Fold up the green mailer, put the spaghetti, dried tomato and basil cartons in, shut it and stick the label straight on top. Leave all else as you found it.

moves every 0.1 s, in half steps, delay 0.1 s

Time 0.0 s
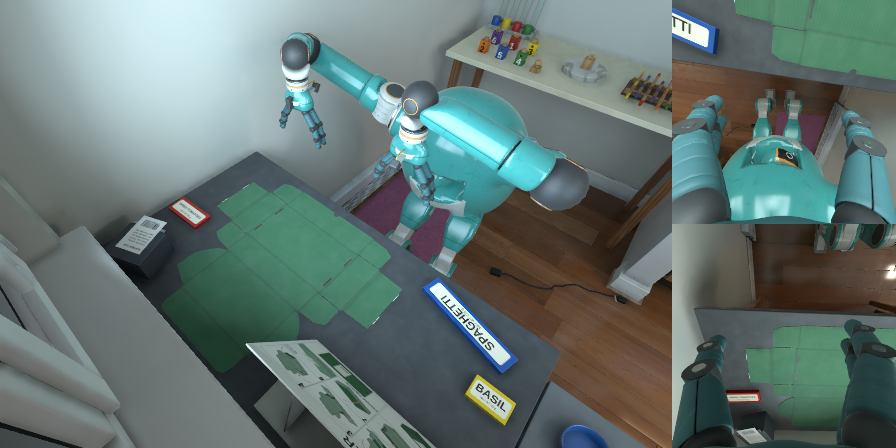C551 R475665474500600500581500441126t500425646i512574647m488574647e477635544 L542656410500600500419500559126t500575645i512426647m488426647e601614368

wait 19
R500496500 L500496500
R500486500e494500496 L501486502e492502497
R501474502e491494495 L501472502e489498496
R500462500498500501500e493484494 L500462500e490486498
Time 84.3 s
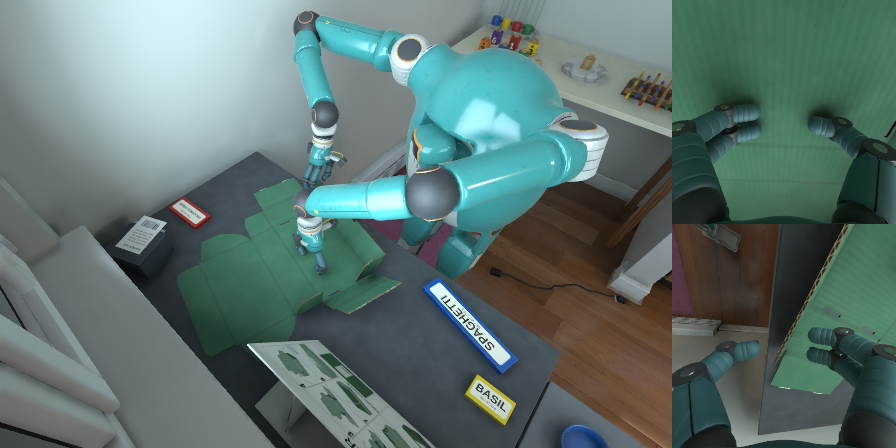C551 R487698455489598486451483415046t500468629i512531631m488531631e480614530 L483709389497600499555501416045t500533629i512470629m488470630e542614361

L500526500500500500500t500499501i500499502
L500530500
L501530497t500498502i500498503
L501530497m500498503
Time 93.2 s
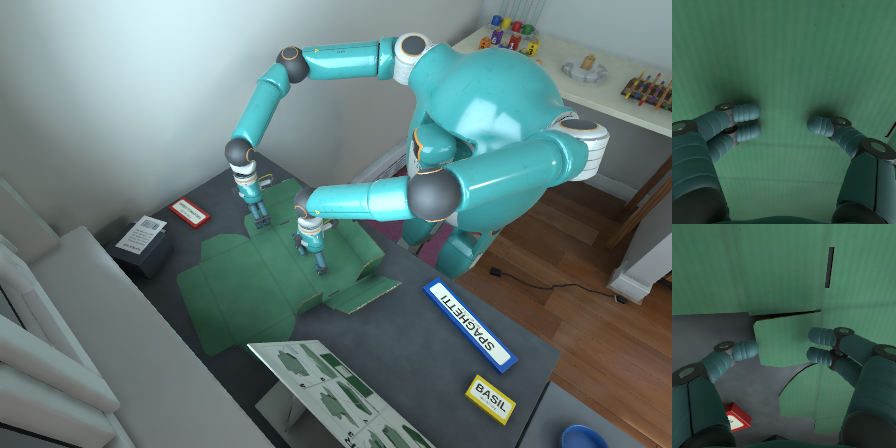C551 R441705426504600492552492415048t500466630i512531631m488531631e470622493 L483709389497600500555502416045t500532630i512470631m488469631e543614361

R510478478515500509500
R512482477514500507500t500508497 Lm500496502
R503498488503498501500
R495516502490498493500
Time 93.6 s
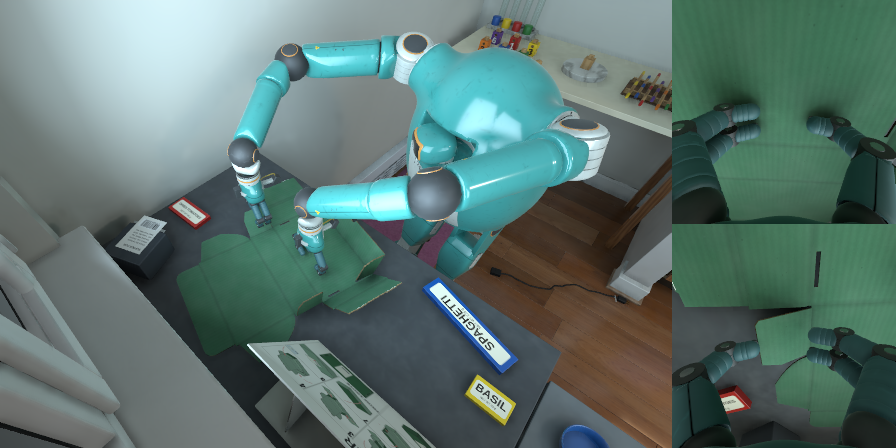C551 R443700424497600503552504415047t500467629i512531631m488531631e470618487 L483709389497600500555501416045t500531630i512469630m488468631e543614361

R490520511484500489500t500507499 Lt500503503
R487516515484500488500t500507499
R485506515481500487500 Lm500497502
R484498518481500487500t500503500 Li500484506
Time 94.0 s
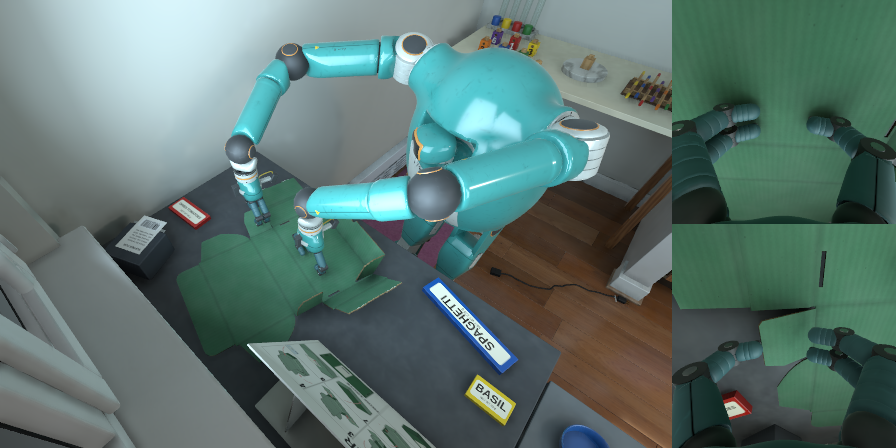C551 R441702426502600494553494415043t500471628i512531631m488531631e470620493 L483709389497600500555502416045t500531629i512469630m488468630e543614361

R487496515488500492500t500498501
Rt500495502
Rt500494502
R495504498499500498500t500496501
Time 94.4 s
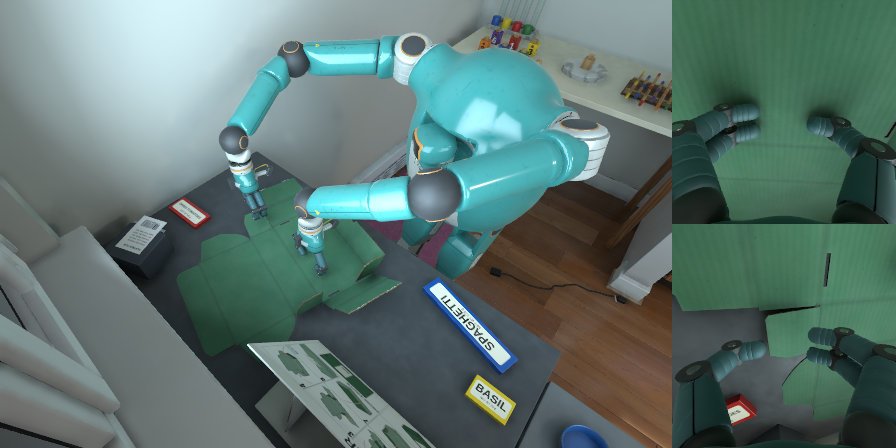C551 R440700429508599485552483416042t500472629i512531631m488531631e470621498 L483709389497600500555502416045t500531629i512469630m488468630e543614361

hold
hold
Lt500503503m500498502
hold
R497506499
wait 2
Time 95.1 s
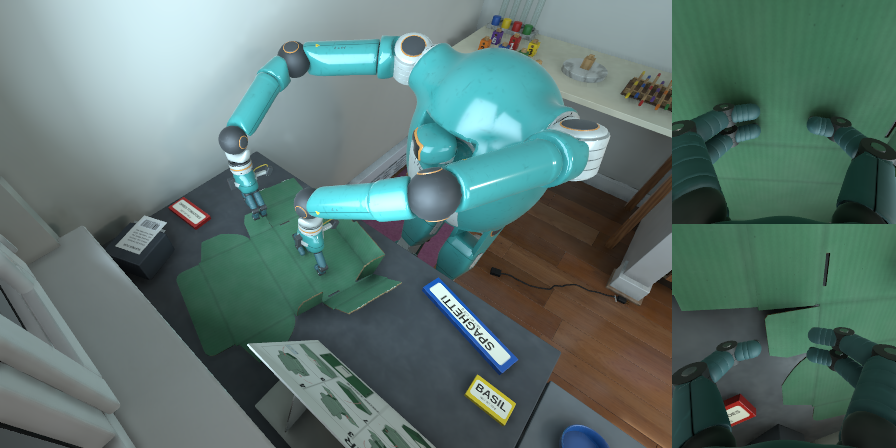C551 R440701429508598485552482416046t500468630i512531631m488531631e470622499 L483709389497600500555502416046t500532629i512469630m488469630e543614361

hold
R496516500
R496528502
R496534502 Li500484507
R496532500
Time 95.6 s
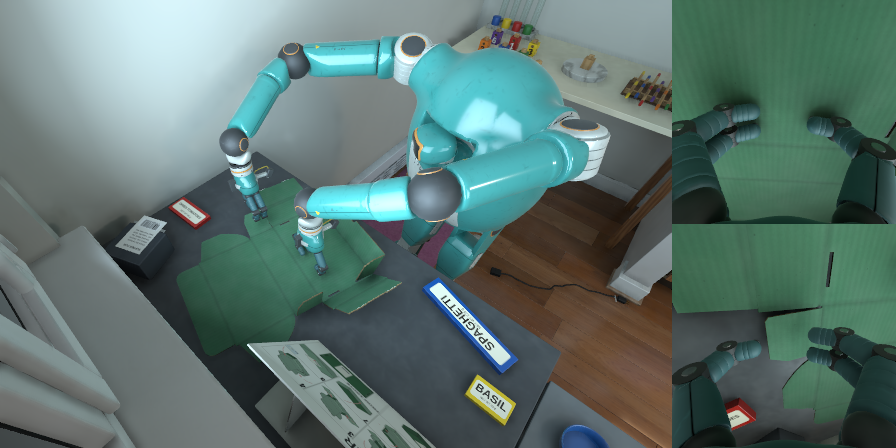C551 R440703429508598485552482417046t500468630i512531631m488531631e470623498 L483709389496600500555502416046t500532629i512469630m488469630e543614361

R498528495 Lt500502503
R502522490 Li500483507
R506514484 Lm500498503
R508504479e498494486
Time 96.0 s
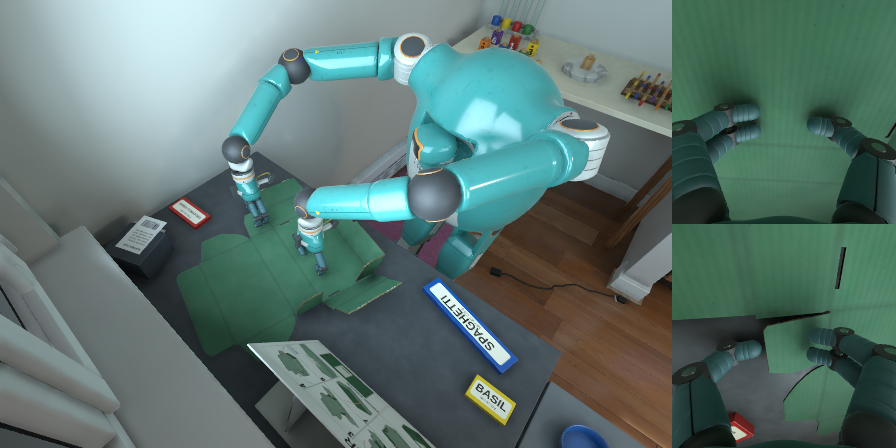C551 R440708428508598485552482416046t500468630i512531631m488531631e470626497 L483709389497600500555502416046t500532629i512469630m488469631e543614361

R509494476499500498500
R509484476497500497500 Lm500498502
R511472471496500495500
R515460465497500497500 Lt500501502
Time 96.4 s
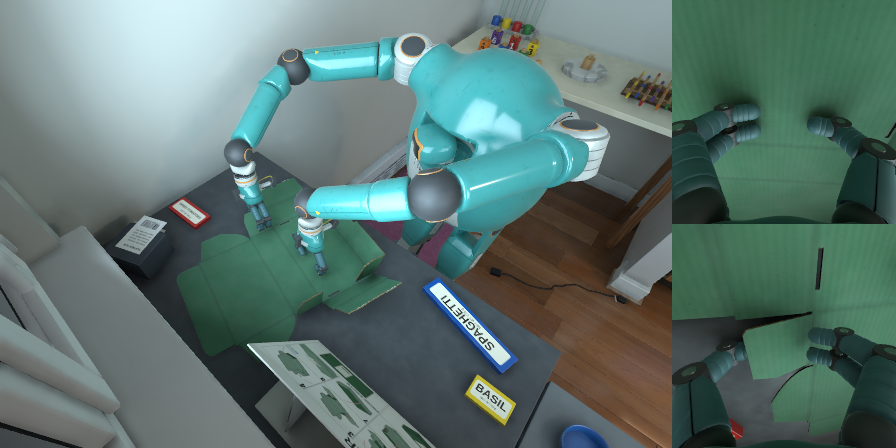C551 R443707423509598484552481417046t500468630i512531631m488531631e470625494 L483709389496600500555502416045t500532629i512469630m488469631e543614360

R521460458
R525468452
R529482448 Li500482506
R530496445
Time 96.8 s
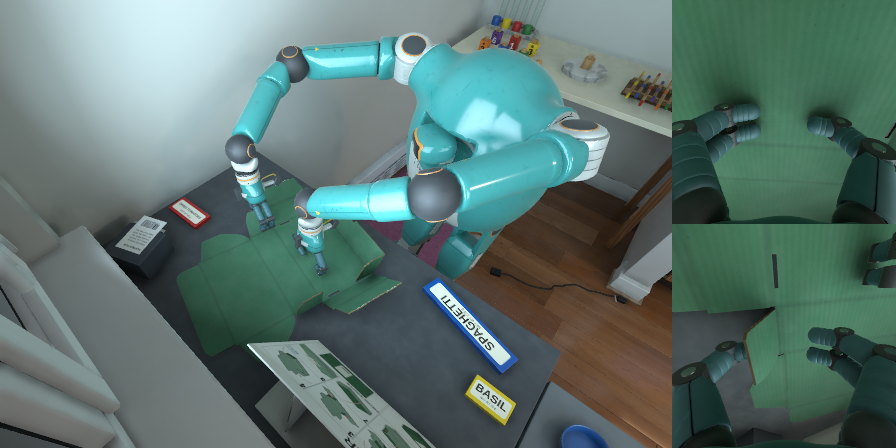C551 R448698415510598482552479417047t500467630i512531631m488531631e470622491 L483709389496600500555502416045t500532629i512469630m488469631e543614360

R528512446t500501499e503504457
R526528449e505510456 Li500482507
R523542457
R517546469 Lt500500503
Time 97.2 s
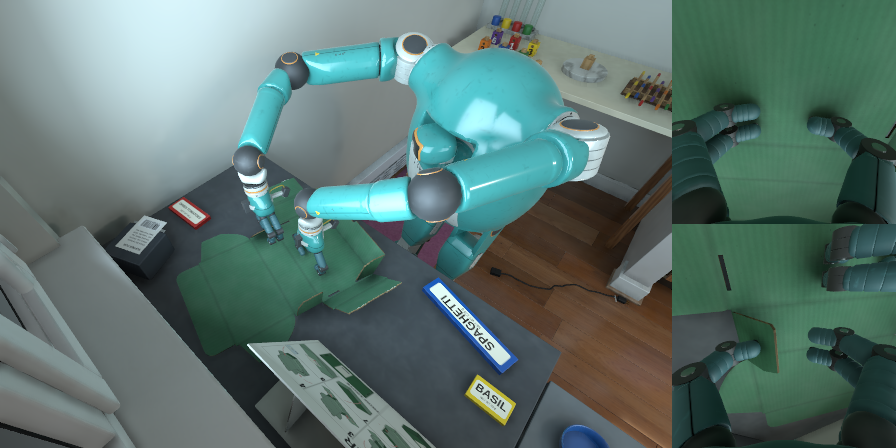C551 R455699404510598482552479417047t500468629i512531631m488531631e470622482 L483709389496600500555502416046t500532629i512469630m488469631e543614360

R500514496t500501500
R483476521 Lm500499502
R469460538
R466472546 Li500482506
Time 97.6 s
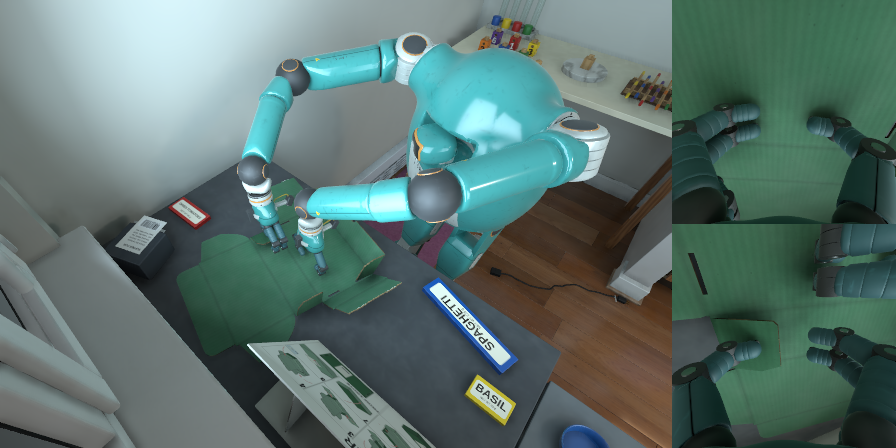C551 R456701402510598482552479417046t500469629i512531631m488531631e471624481 L483709389496600500555502416045t500531629i512469630m488468631e543614360

R464488551
R464500551t500499501
R473504534
hold
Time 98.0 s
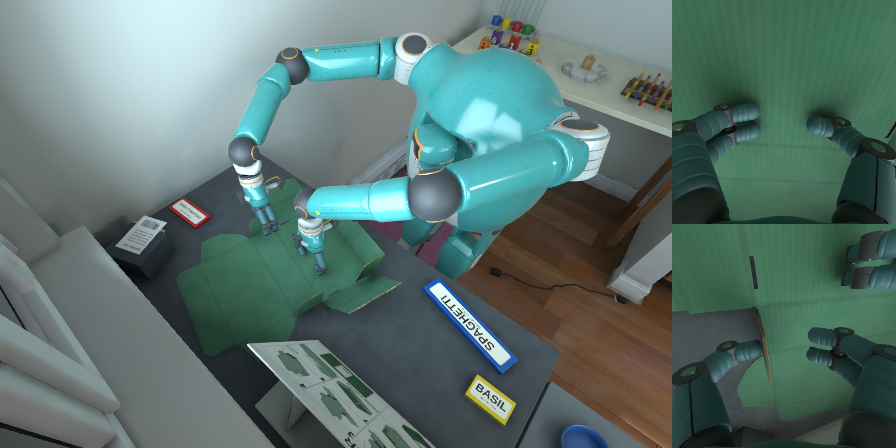C551 R449697413510598482552479417046t500469629i512531631m488531631e470621490 L483709389496600500555502416045t500531629i512469630m488468631e543614360

hold
Li500481507
hold
Lm500500502
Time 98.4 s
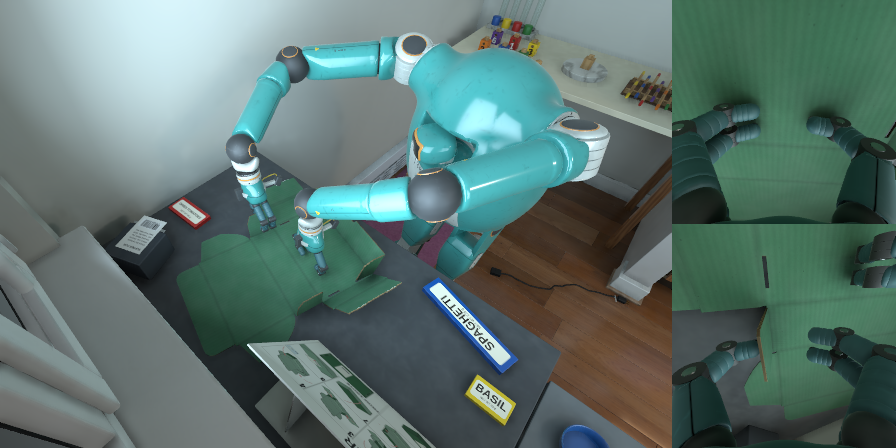C551 R448697414510598482552479417046t500468630i512531631m488531631e470621491 L483709388496600500555502416045t500531629i512469630m488468631e543614360

R503492516499512498500e499482522
R518474545501536497500
R526466569502556499500
R528474577502562499500
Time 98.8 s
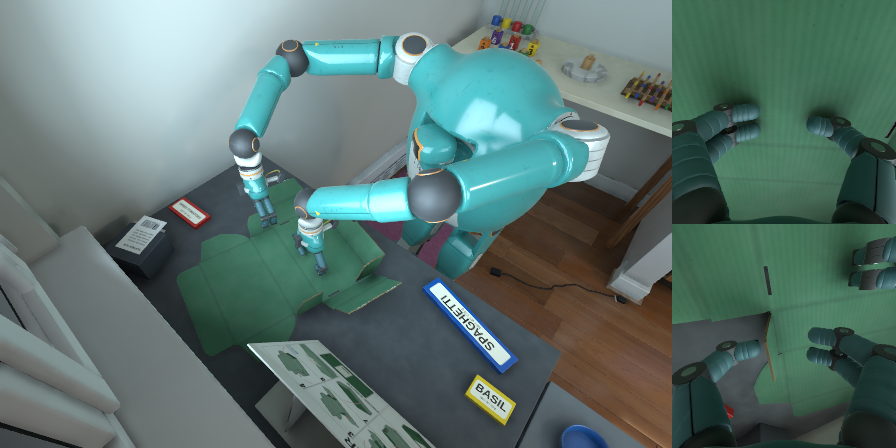C551 R450694419508598481541479411046t500468630i512531631m488531631e470618497 L483709388496600500555502416045t500531629i512469630m488468631e543614360

R524490579501562497500
R522506578501562497500
R519518577501562497500
R516528576503564497500 Lm500501501
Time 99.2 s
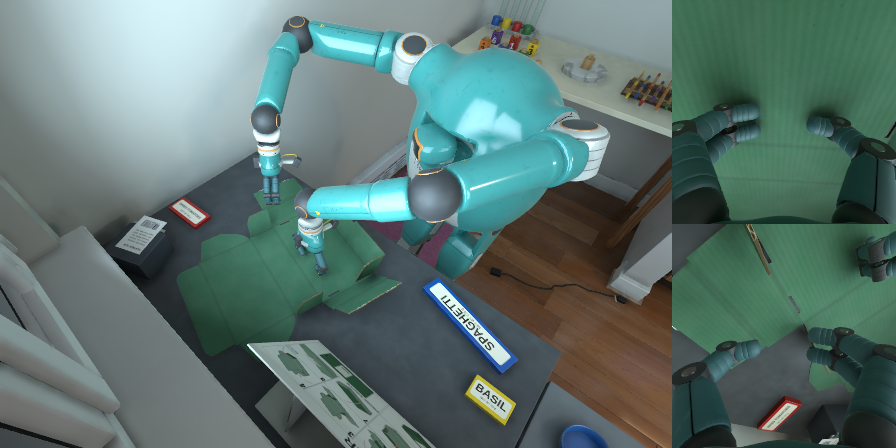C551 R457691435499598480498479402046t500468630i512531631m488531631e474611515 L483709389496600500555502416045t500531629i512469630m488468631e543614360

R514534575503564497500e523488551
R511540574501562497500e524490549
R507542576502562499500
R506544574502562499500
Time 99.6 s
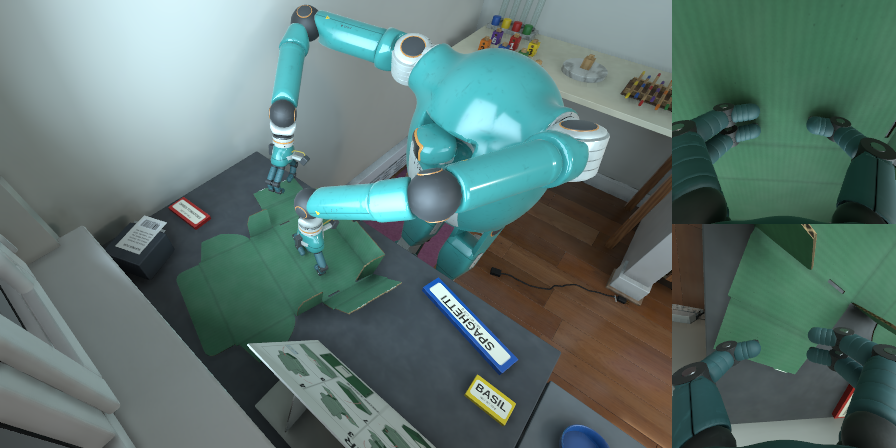C551 R461697452491598483454481413046t500468630i512531631m488531631e479608528 L483709389496600500555502416045t500531629i512469630m488468631e543614360

R505542570501560497500
R502538565501556497500
R501526546502540499500
R498514521502518499500
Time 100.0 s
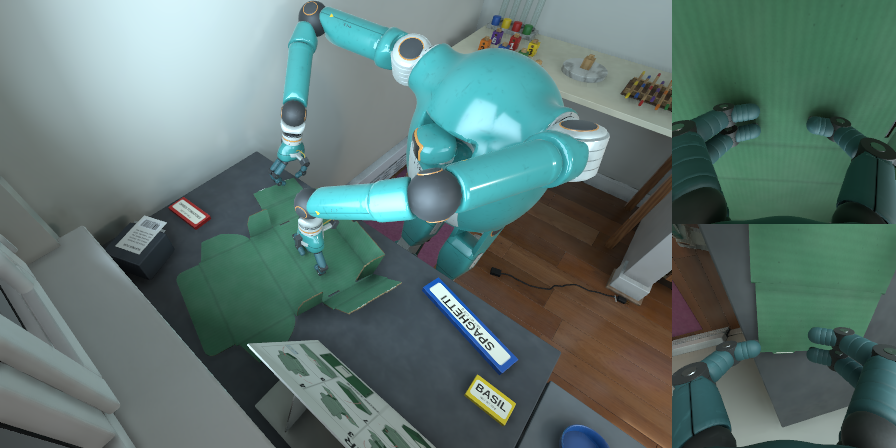C551 R462705468485598488421481441046t500468630i512531631m488531631e484609536 L483709389496600500555502416045t500531629i512469630m488468631e543614360

hold
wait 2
Lm500502501
hold
R495500498
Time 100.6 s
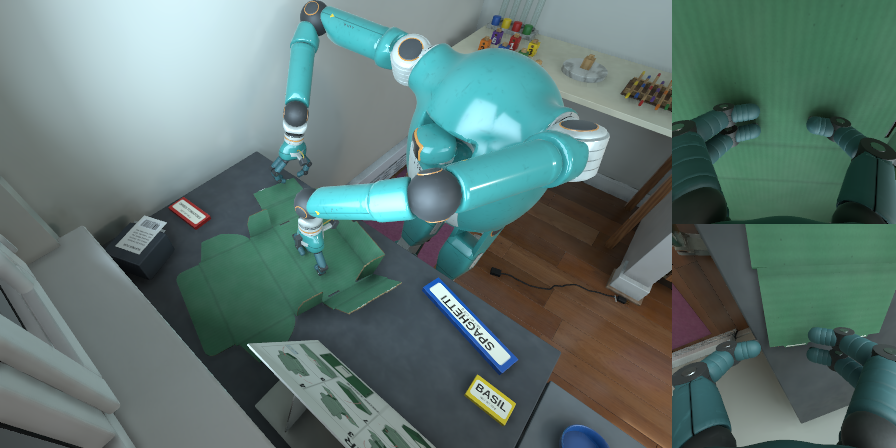C551 R463706470485598490417482448046t500468630i512531631m488531631e485609537 L483709389496600500555502416045t500531629i512469630m488468631e543614360

hold
hold
hold
R494510496503500497500
R493516494504500494500
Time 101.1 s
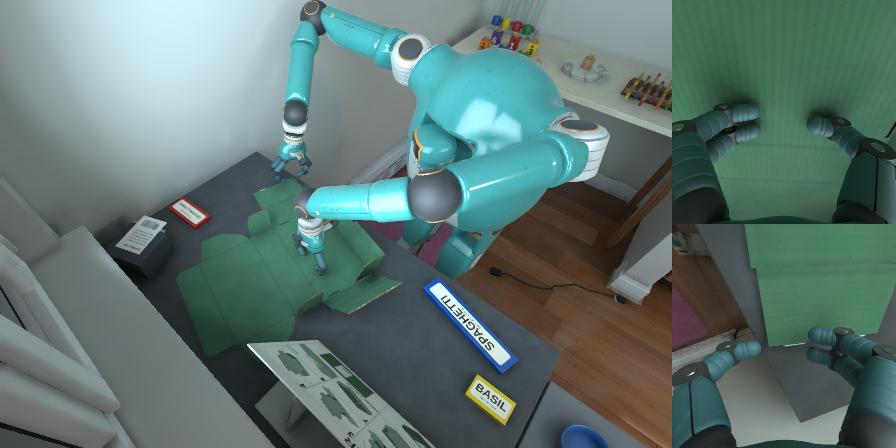C551 R462706470485598490417482448046t500468630i512531631m488531631e485609537 L483709389496600500555502416045t500531629i512469630m488468631e543614360

R493518494505500491500
R491518495503500492500
R489512494502500495500
R486506493
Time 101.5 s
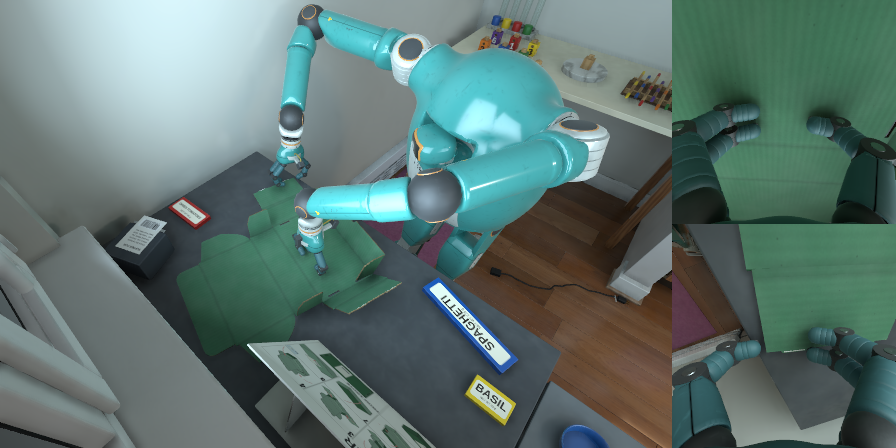C551 R462709469489599493416487447046t500468630i512531631m488531631e482611534 L483709389496600500555502416045t500531629i512469630m488469631e543614360

R483504492
R485502491
Lm500503500
R491500495t500503499
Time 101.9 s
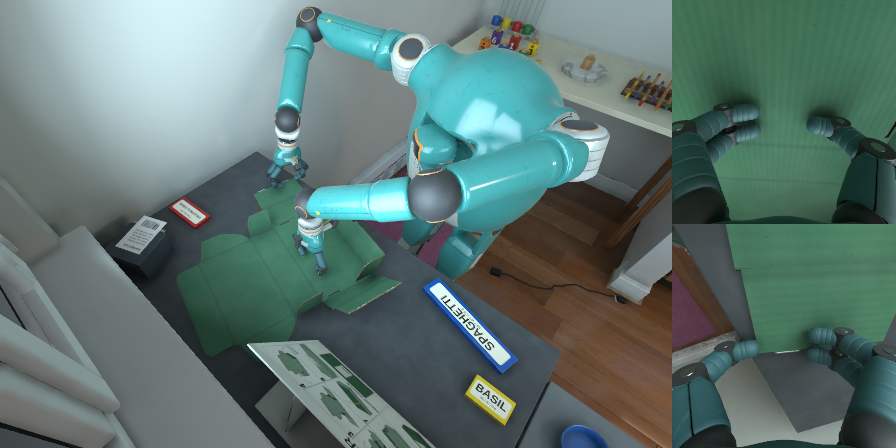C551 R460709468491599494416489447048t500466630i512531631m488531631e481612532 L483709388496600500555502416045t500531629i512469630m488469631e543614360

hold
R494500496
R494498496t500504499
Lm500500501
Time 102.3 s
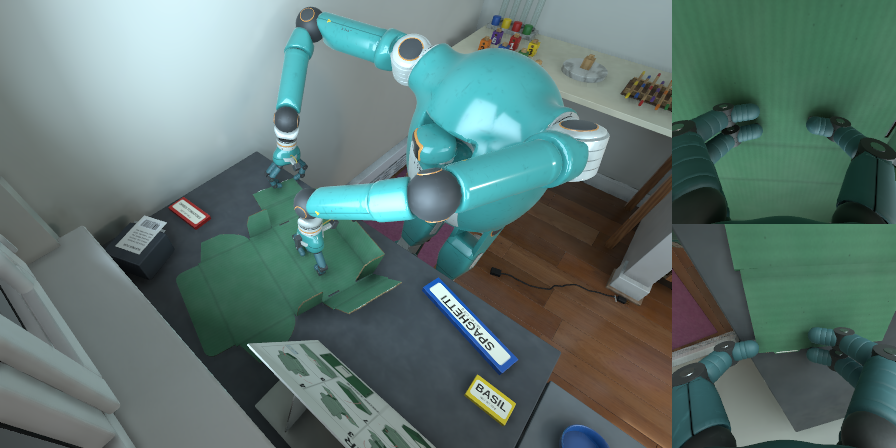C551 R459709468491599494416489447048t500466630i512531631m488531631e481612532 L483709388497600500555502416044t500531629i512469630m488471631e543614360

R494496496499500503500t500505498
R494494496496500506500 Lm500499501
R494492496496502506500t500505498
R497490497496500506500 Lt500502503
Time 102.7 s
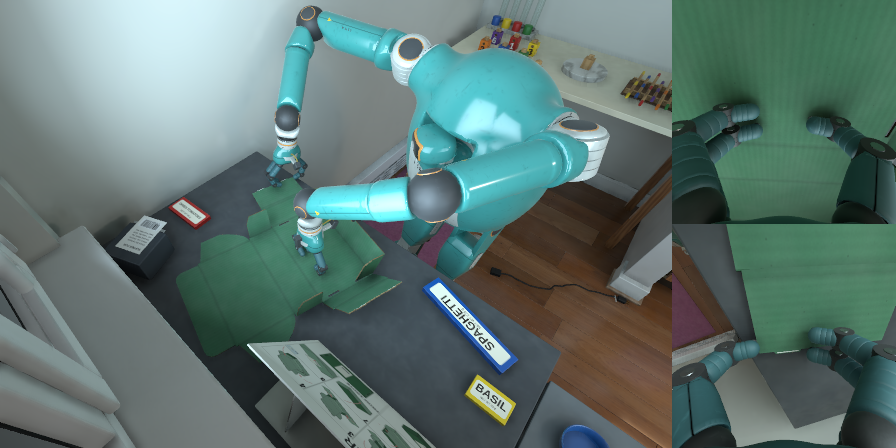C551 R459708468488599493416486447047t500467630i512531631m488531631e482611533 L483709388496600500555502416044t500531629i512468630m488471631e543615360

R496486495497498503500 Lt500502502m500498500
R498482495497494503500t500505499
R497476493498492501500
R498472490500490500500t500504499 Li500482507m500498501
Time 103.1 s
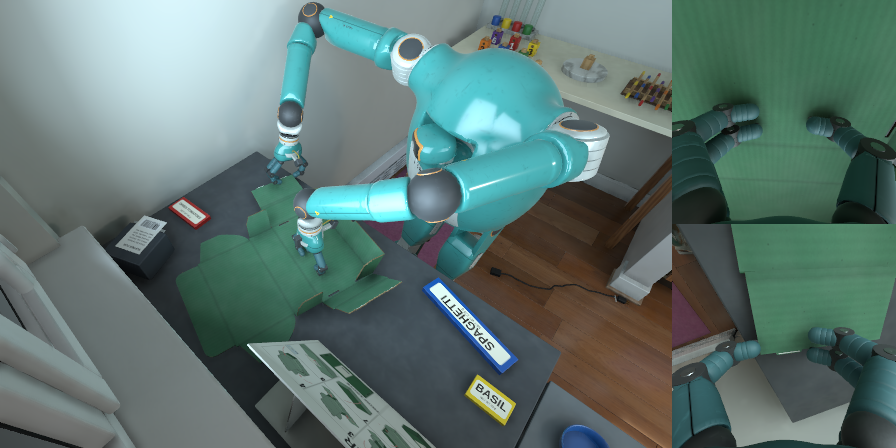C551 R460704468485598491418483446046t500468629i512531631m488531631e483609535 L483709388496600500555502417044t500531629i512468630m488470630e543615360

R499466487500488500500
R500464485498486501500 Lm500498501
R503462481500486500500
R505460478500488500500t500503499
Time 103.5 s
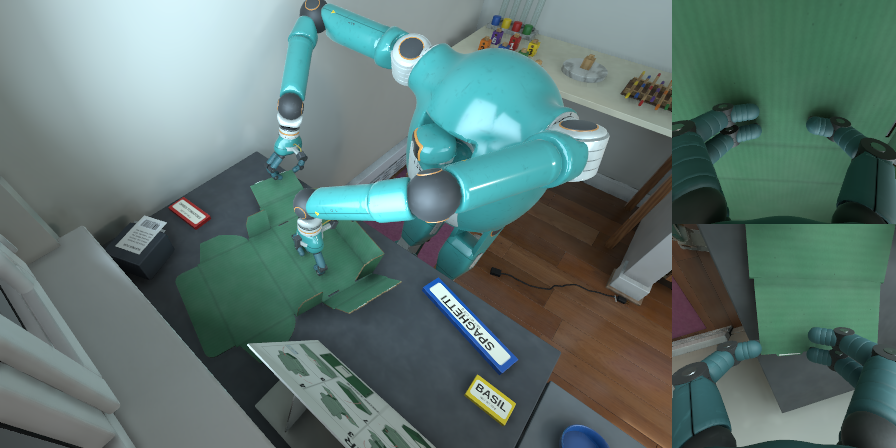C551 R461697466486598489423482439046t500469629i512531631m488531631e485606536 L483709388496600500555502417045t500531629i512468630m488469630e543615360

R507456475500488500500e500480496 L503538503
R509458472500486500500t500503499
R511460471500486500500
R509466472499488498500t500503499
